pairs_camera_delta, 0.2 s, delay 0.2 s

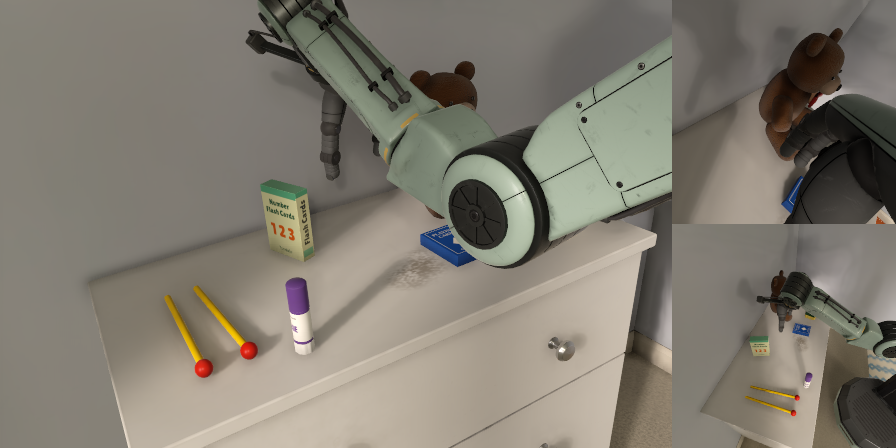R 34 -100 831, 2 86 51, 73 -36 59, 86, tips 19 3 149, 27 109 150, 5 109 150, -16 109 146. Camera 431, -9 -90 -43

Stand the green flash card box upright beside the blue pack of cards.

position x=-84 y=+4 z=+10 rotation rx=+2.0 ry=-8.0 rz=-0.1 grip=+1 thumb thumb_x=+0 thumb_y=+0 thumb_z=+0 index index_x=+0 index_y=+0 index_z=+0 middle middle_x=+0 middle_y=+0 middle_z=+0 ring ring_x=+0 ring_y=+0 ring_z=+0
